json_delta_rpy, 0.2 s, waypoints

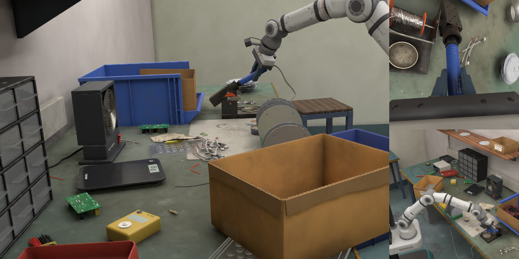R 710 -399 898, 47 -27 -84, 48 -72 51, 22. Camera 250 1390 1201, 36 -89 -27, -93 -36 -5

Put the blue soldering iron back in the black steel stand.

{"arm": {"position": {"x": 4.6, "y": 0.7, "z": -1.5}, "grip": 0.01}}
